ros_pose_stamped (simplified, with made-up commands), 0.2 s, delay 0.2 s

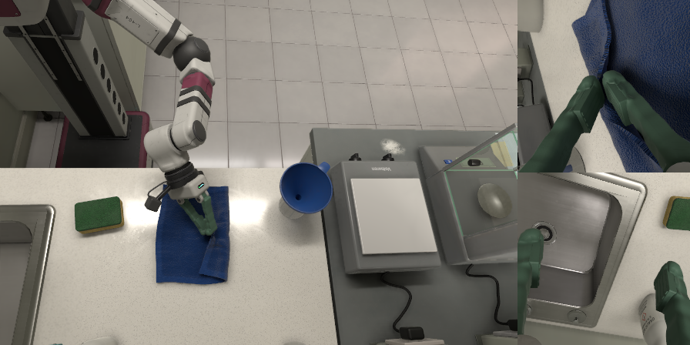R 525 52 255, 0 0 -100, 0 100 0, 100. L 541 480 41, 72 41 -57, -18 -68 -72, 2. Camera 717 487 796, -38 14 -92, 5 99 13
right_pose: {position: {x: 0.5245, y: 0.0519, z: 0.2547}, orientation: {x: 0.000, y: -1.000, z: 0.000, w: 0.000}}
right_gripper: {position: 0.1000}
left_pose: {position: {x: 0.5405, y: 0.4799, z: 0.0410}, orientation: {x: -0.854, y: 0.233, z: -0.329, w: 0.329}}
left_gripper: {position: 0.0021}

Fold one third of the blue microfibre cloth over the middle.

right_pose: {position: {x: 0.5245, y: 0.0520, z: 0.2547}, orientation: {x: 0.000, y: -1.000, z: 0.000, w: 0.000}}
left_pose: {position: {x: 0.5403, y: 0.4720, z: 0.0356}, orientation: {x: -0.882, y: 0.158, z: -0.357, w: 0.266}}
left_gripper: {position: 0.0000}
